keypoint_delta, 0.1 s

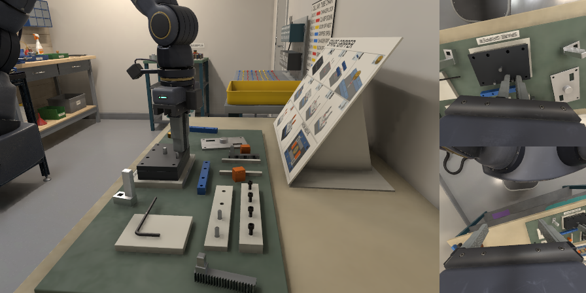R -372 -55 213, 0 100 0, 31 0 95, 110. L -82 201 544, 0 100 0, 34 0 94, 13. Base. Camera 266, 0 36 93, 100 1 0

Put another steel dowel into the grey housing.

R500500500500500500500500500 L502480494501500501501500501 B500500500
